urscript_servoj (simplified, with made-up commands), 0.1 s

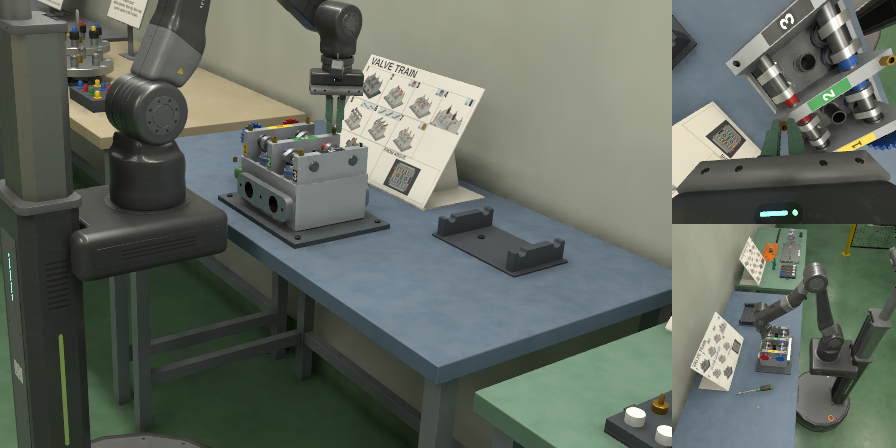R joints -5 28 99 0 53 127, 483 -25 189, 1 0 -100, -85 52 0, 9. Torso joints 545. Base. Camera -646 -1530 695, 57 74 -36, 81 -59 5
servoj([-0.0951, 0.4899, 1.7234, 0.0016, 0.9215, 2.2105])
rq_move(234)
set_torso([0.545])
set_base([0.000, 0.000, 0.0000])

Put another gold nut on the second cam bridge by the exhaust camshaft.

servoj([-0.0951, 0.4904, 1.7211, 0.0022, 0.9264, 2.2658])
rq_move(199)
set_base([0.000, 0.000, -0.0002])
